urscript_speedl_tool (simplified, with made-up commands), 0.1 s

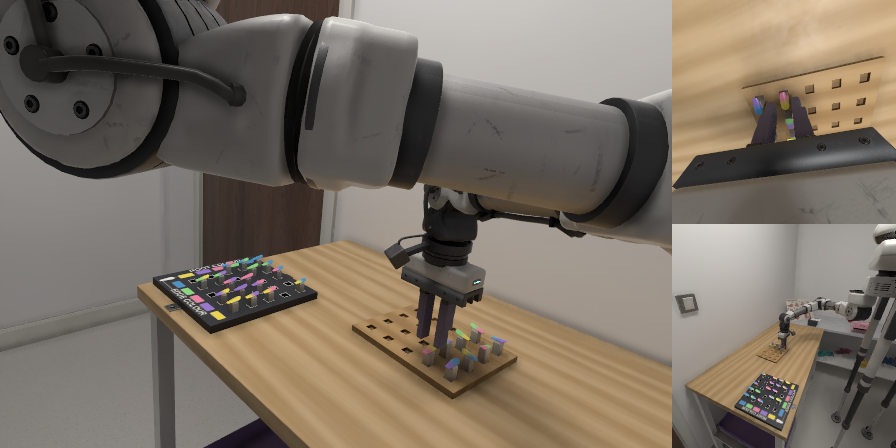R 174 320 571, 0 100 -1, -63 1 78, 22. Base. Camera 382, 2 27 96, 100 -9 0

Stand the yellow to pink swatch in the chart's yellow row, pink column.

speedl(in_tool([-0.001, 0.001, 0.100, 0.00, 0.00, 0.00]), a=5)
rq_move(205)
set_base([0.000, 0.000, 0.00])
